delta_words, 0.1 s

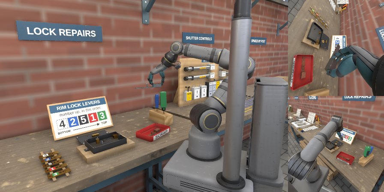R 64 150 1055, -1 94 34, -100 0 -3, 35, tips 12 12 105, 21 59 106, 6 60 105. Base. Camera 1352, -1 20 98, 100 3 0

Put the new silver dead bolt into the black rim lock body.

R left 45 up 1 near 58 ccw 11 close 15t502521496i498488497m499493498 B500500500
